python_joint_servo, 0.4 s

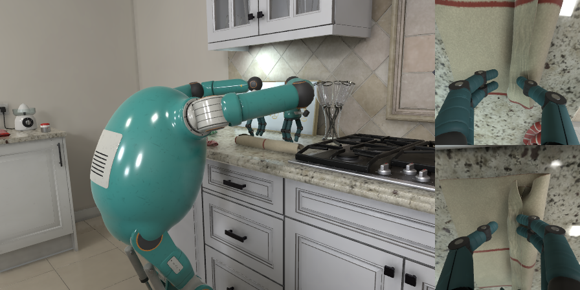R joints 112 49 -73 76 -83 95 48, 582 -127 968, -1 0 -100, -100 -6 1, 31, tips 0 -25 146, 12 23 147, -12 23 146. L joints 113 47 -74 77 -82 94 -120, 570 96 971, 0 -1 -100, -100 -8 0, 31, tips 0 24 145, 12 -24 147, -12 -24 146. Torso joints 422. Base. Camera -585 -1148 1242, 58 79 -19, 80 -60 -3
right.servo_j([1.949, 0.859, -1.281, 1.321, -1.441, 1.650, 0.837])
right.gripper.move(0.031)
right.move_thumb(0.000, -0.025, 0.146)
right.move_index(0.012, 0.023, 0.147)
right.move_middle(-0.012, 0.023, 0.146)
left.servo_j([1.977, 0.815, -1.291, 1.347, -1.428, 1.643, -2.089])
left.gripper.move(0.031)
left.move_thumb(0.000, 0.024, 0.145)
left.move_index(0.012, -0.024, 0.147)
left.move_middle(-0.012, -0.024, 0.146)
torso.move(0.422)
base.move(0.000, 0.000, 0.000)

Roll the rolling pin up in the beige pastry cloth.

right.servo_j([1.968, 0.848, -1.276, 1.288, -1.435, 1.669, 0.821])
right.gripper.move(0.038)
right.move_thumb(0.000, -0.027, 0.146)
right.move_index(0.012, 0.026, 0.147)
right.move_middle(-0.012, 0.029, 0.147)
left.servo_j([1.995, 0.805, -1.286, 1.312, -1.421, 1.661, -2.108])
left.gripper.move(0.036)
left.move_thumb(0.000, 0.026, 0.146)
left.move_index(0.012, -0.026, 0.147)
left.move_middle(-0.012, -0.026, 0.147)
